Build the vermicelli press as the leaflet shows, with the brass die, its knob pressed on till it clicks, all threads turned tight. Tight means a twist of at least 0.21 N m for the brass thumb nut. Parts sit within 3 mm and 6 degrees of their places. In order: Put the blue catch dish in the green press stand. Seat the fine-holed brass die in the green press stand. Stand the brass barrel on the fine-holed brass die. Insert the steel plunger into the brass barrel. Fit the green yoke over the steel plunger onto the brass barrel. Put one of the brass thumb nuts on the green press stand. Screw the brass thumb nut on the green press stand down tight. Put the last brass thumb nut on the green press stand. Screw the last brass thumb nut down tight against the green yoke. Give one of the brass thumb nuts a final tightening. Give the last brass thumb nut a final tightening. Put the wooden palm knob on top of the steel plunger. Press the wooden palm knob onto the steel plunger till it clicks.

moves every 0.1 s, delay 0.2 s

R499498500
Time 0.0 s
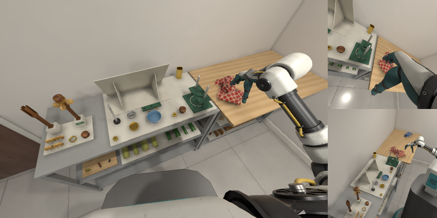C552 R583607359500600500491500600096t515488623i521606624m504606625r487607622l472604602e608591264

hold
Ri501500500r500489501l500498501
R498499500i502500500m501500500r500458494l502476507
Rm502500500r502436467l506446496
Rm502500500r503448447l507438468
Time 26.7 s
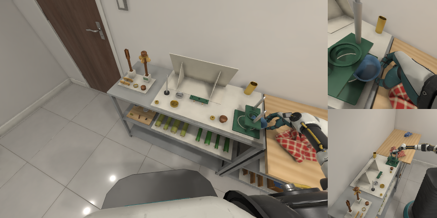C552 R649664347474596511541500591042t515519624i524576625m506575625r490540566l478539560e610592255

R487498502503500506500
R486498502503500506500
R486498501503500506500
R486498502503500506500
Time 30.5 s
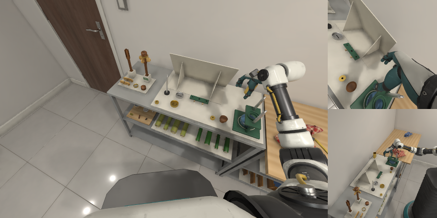C552 R599622375493600500498500600076t514502624i524593625m506592625r490540566l478539560e596602276

R443516500501483495500
R444517501501483495500
R444519502502483495500
R445520504502483495500
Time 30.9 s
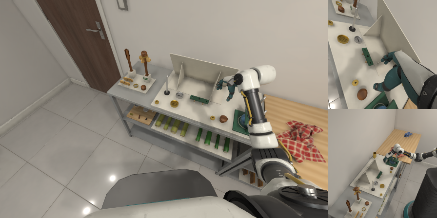C552 R576628375502600500474500596076t514502624i524593625m506592625r490540566l478539560e580614280

R446521506502483496500
R448521508502482496500
R448523511503481497500
R449523514503482497500
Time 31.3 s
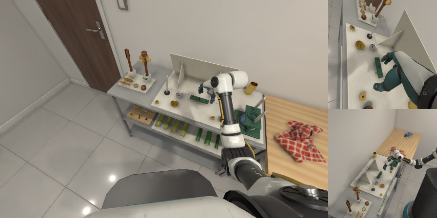C552 R555637377508600504452500588076t514502624i524593625m506592625r490540566l478539560e558621284

R450522517503482497500
R451522519503481497500
R455521520503481498500
R458520521503482499500
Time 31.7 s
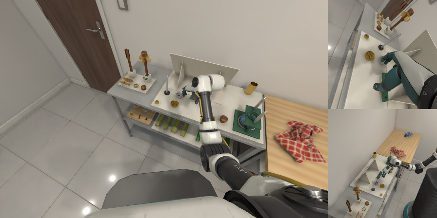C552 R534646384511599510431500572076t515502624i524593625m506592625r490540566l478539560e540621288

R467515517503486499500
R477510512502491499500
R488504506501495500500
hold
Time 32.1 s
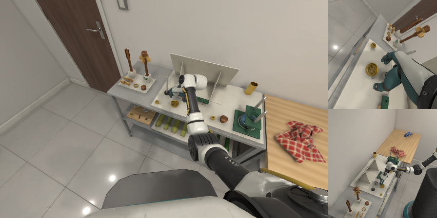C552 R518655392510598516415500553076t515502624i524593625m506592625r490540566l478539560e531615296

hold
hold
hold
hold
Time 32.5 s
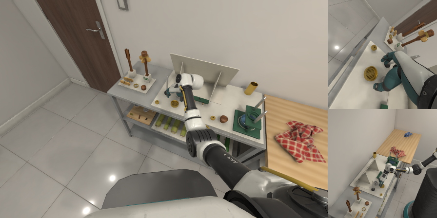C552 R515657394509598517413500549076t515502624i524593625m506592625r490540566l478539560e530613298

hold
R500499499
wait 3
R500506498501500499500
R500515497
R500523497
R500524498
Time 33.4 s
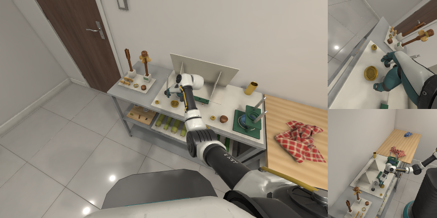C552 R516657394510598517413500549076t515502624i524593625m506592625r490540566l478539560e530613298

R500520499
R500515499
R499506499
R499501499
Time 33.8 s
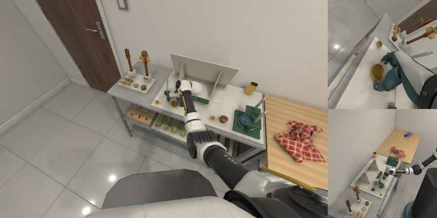C552 R516667394510598517413500549076t515502624i524593625m506592625r490540566l478539560e530614297

hold
hold
hold
Rt500514500i500486500m500488500
hold
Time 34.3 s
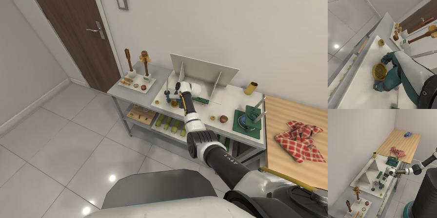C552 R516670394510598517413500549076t515502624i524593625m506592625r490540566l478539560e530613297

Rt500513500i500487500m500488500
Rt501500500i499500500m500501500
Rt501507500i499498500m500499499r500500499l501501498
Rt501516498i499494499m500495498r500500497
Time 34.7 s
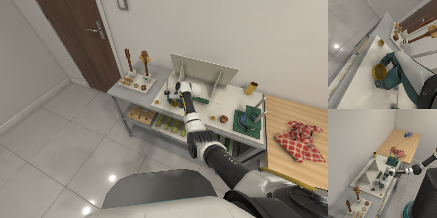C552 R516670394510598517413500549053t514512624i524581625m506581626r490540566l478539560e530613297

Rt501520497i499490499m500491498l501500497
Rr500500497l501500497
R499495499t501521496i499486498m500488498r500500497
R499488499r500500497l500500498
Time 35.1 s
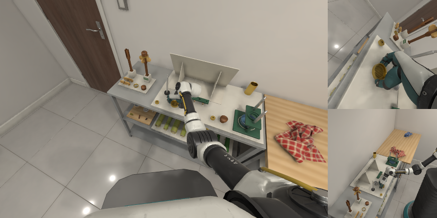C552 R516670394510598517413500549051t515515624i524581625m506581625r490540563l479539557e530613297

R506483497500499500500r500500497l500500498
R519482493500497500500i499487499l500500498
R534483489500496500500m500490498r500501497l500501498
R544484486500496500500
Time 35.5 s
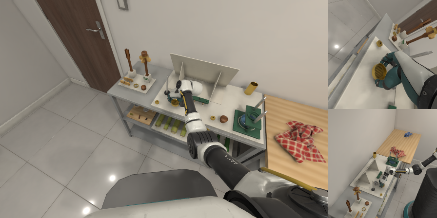C552 R518666393510598517413500549051t515514624i524580625m506580625r490540560l479539554e531614297

R549484485500497500500
R551484484500498500500r500501498l500501498
R549484484500498500500
R550485483
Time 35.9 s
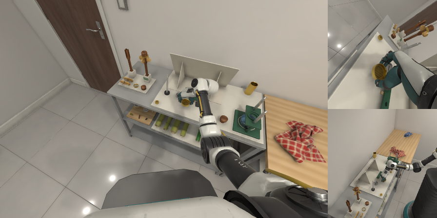C552 R535660388509598518410500544051t514514624i525580625m506580625r490541558l479540553e543617293

R549484484500499500500t502522496r499502499l500501499
R550484484
R550483483
R550483482500499500500
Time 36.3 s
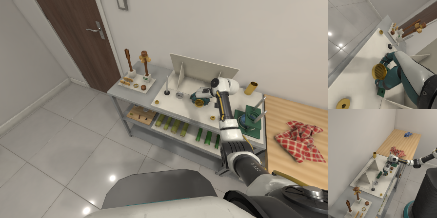C552 R555654382509598519410500543051t515514624i525580625m506580625r490542556l478542551e560618288

R549483482
R549483482
R548484481
R549484480
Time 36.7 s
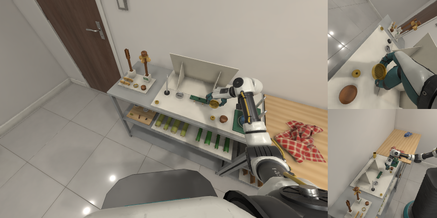C552 R576648375508598519409500542051t515514624i525580625m506580625r490543556l478542551e579613282

R549487479
R549490478
R548494477
R548497476
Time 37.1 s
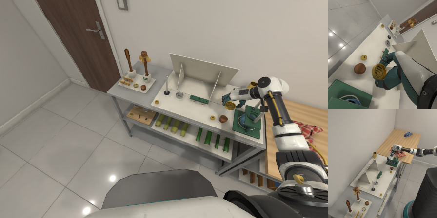C552 R595643367508598519409500542051t515514624i525580625m506580625r490543556l478542551e596603274

R547500477
R544502479
R535503483
R524502487
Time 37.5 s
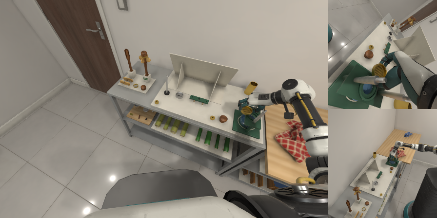C552 R615643358508598519409500542051t515514624i525580625m506580625r490543556l478542551e606592267

R513500492
R505499496
R500498499
hold
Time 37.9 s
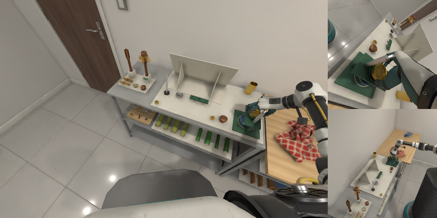C552 R624645353508598519409500542051t515514624i525580625m506580625r490543556l478542550e609588266

hold
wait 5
R497500499499500500500
R497502499
R498503500499500501500
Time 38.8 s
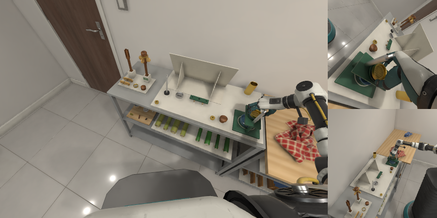C552 R624645353508598519409500542051t515514624i525580625m506580625r490543556l478542550e609588266

R499502501
R498502501
R498501499
hold
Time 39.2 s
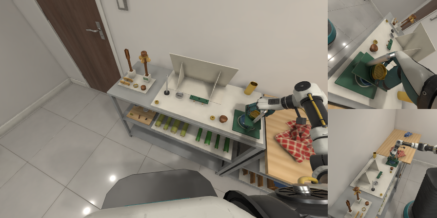C552 R624646354507598517409499542051t515514624i525580625m506580625r490543556l478542550e607590268

R498498499
R498499498
R499499498
hold
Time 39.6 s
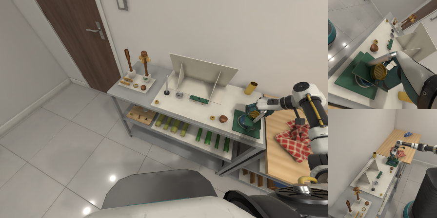C552 R624647354507598517409499542051t515514624i525580625m506580625r490543556l478542550e607590268

R500498500
R499499500
R498499499
hold
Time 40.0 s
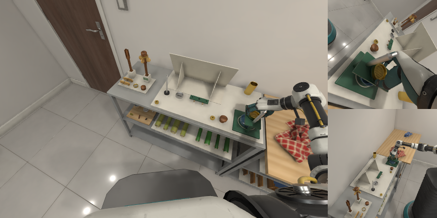C552 R624648354507598517409499542051t515514624i525580625m506580625r490543556l478542550e607591268

hold
hold
R499499499500499500500t501511499i499494500m500495500
Rt500501500i500500501m500499500
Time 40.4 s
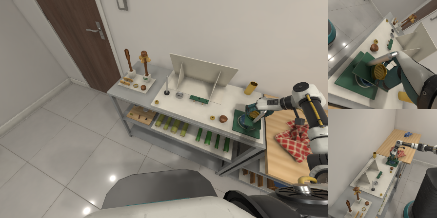C552 R624648354507598518409499542051t515514624i524580625m506580625r490543556l478542551e607591268

R499499499500500500500t500498500i500502500m500502500
Rt500496500i500504500m500504500
R498499499t500490500i500511500m500511500r500499502l500499501
Rt500489500i500513500m500509500r501497503l501497503
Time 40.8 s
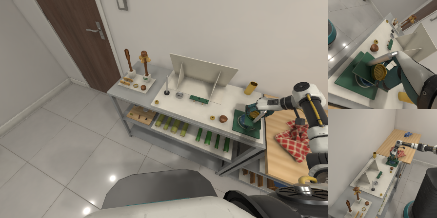C552 R624648354507598518409499541054t514511624i524580626m506581625r490543556l478542550e607591269

Rt500494500i500510499r500498506l500499504
Ri500501499m500501500r500499504l501498504
Rr500500503l501499506
Rr500500502
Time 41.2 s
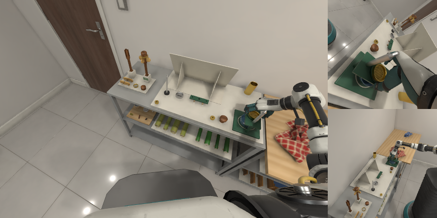C552 R624648354507598518409499541075t514502624i524593625m506591625r490540560l478540554e607591269

R499493499r500500502
R499486499r500500502
R499475499500501500500r500500502
R498465499500502500500r500500502
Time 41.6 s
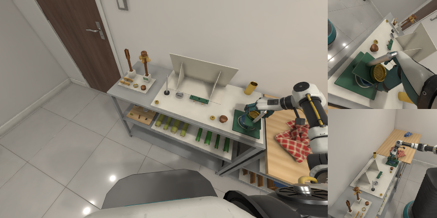C552 R624647354507598518409499541073t514503624i524591625m506590625r490540563l479539559e607591268

R499462499500507500500r500500502
R499468500499513500500
R500475502499518501500
R500480505499520501500
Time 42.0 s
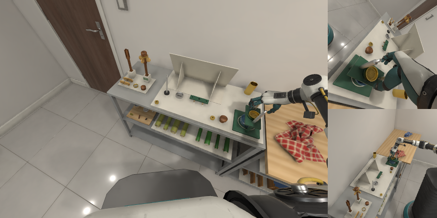C552 R624634354508598517412499547073t514503624i524591625m506590625r490540565l479539559e612584265

R500484507499519501500
R501488509499519501500
R503491510499520501500
R504493511499520501500
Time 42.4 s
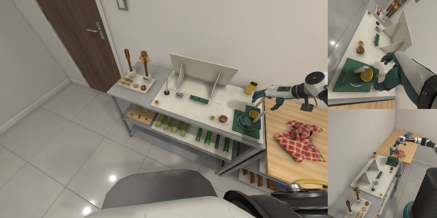C552 R625627356511599512427499569073t514503624i524591625m506590625r490540566l479539559e616575259

R506494511499520501500
R506496510500519501500
R508497509500519501500
R509499508499520501500
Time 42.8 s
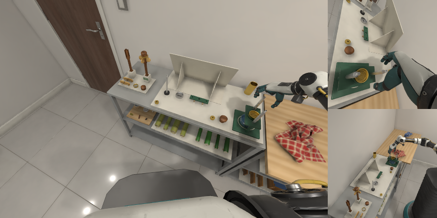C552 R627625361512599507450500586073t514503624i524591625m506590625r490540566l479539559e616576260

R510500507499520501500
R511502506500520501500
R513503504500520500500
R514504503500519500500
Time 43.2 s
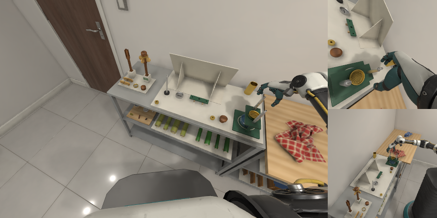C552 R632625364511599503475500597073t514503624i524591625m506590625r490540566l479539559e613581262

R514506501500520500500
R515508500500520501500
R516510498500519501500
R516511497500517500500
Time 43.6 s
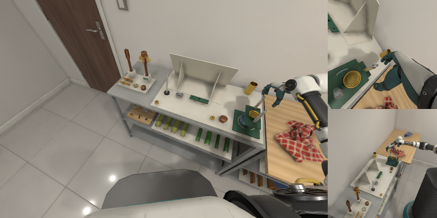C552 R638628365511599500503500600073t514503624i524591625m506590625r490540566l479539559e611586264

R514510496500514500500
R510508496500510500500
R506503497500506500500
hold
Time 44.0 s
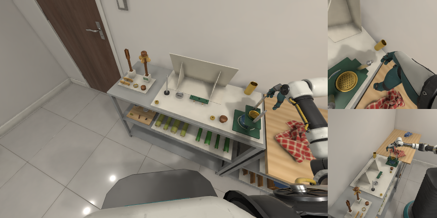C552 R644633364509600498525500597073t514503624i524591625m506590625r490540566l479539559e608591265

hold
R498499499
hold
hold
hold
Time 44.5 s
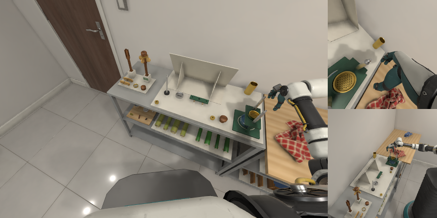C552 R645634363509600497528500596073t514503624i524591625m506590625r490540566l479539559e607592265

B502499500
B510495500
B520489500
B530483500
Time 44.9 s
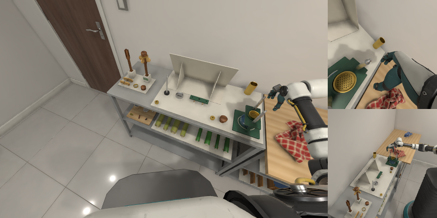C552 R645634364509600498528500596073t514503624i524591625m506590625r490540566l479539559e607592266

B538479501
B544476501
B546475501
R498496499500500499500 B546475500
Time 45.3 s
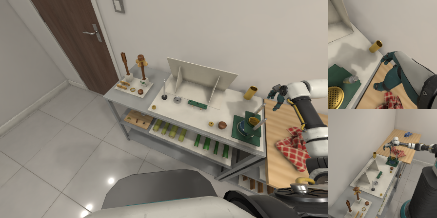C552 R646634364509600498528500596073t514503624i524591625m506590625r490540566l479539559e606593265

B543477500
B537480500
B529484501
B520489501
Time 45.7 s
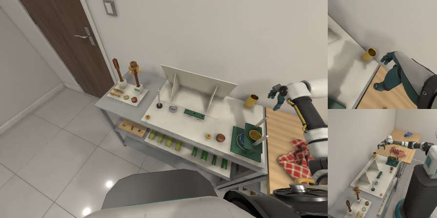C553 R645634363509600497528500596073t514503624i524591625m506590625r490540566l479539559e606592262

B509495500
hold
hold
hold
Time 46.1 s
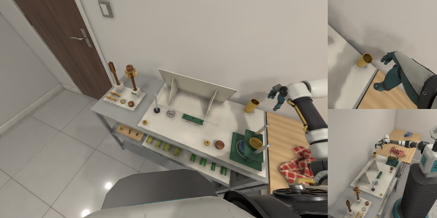C553 R645634362509600497528500596073t514503624i524591625m506590625r490540566l479539559e607591263

hold
hold
hold
hold
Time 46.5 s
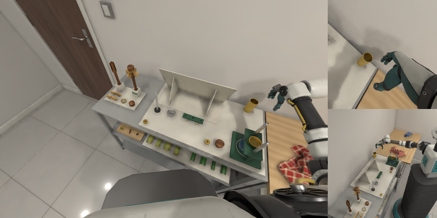C552 R645634364510600498528500596073t514503624i524591625m506590625r490540566l479539559e608592266

hold
hold
R496501505500503501500t501503500i499497500m500499500
R493504512501506502500t501507501i499495501m500496500r500500499l500501499
